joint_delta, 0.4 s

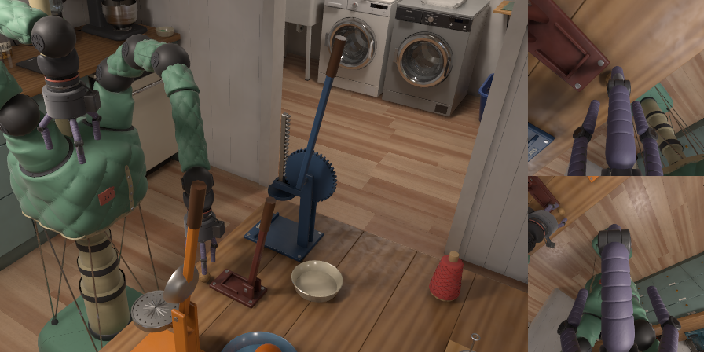R joints 1 -4 17 86 -20 82 2, 444 -308 458, 0 0 -100, 0 -100 0, 102. L joints -22 59 19 67 -25 38 26, 597 -101 59, 9 -10 -99, -26 -96 7, 55. Torso joints 327. Camera 1273 -895 1008, -44 72 -54, 84 54 2

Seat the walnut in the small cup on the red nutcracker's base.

L507544501467492487503499
